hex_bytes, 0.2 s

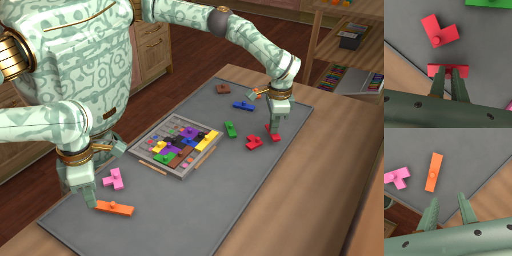R -244 575 493, 0 100 0, 28 0 -96, 34. L 228 641 799, -1 100 0, 2 0 100, 12. Base. Camera 1491, -2 62 78, 100 3 0

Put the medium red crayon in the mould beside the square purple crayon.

800800800800800800AFB91F8266EB80280271CE92800800800
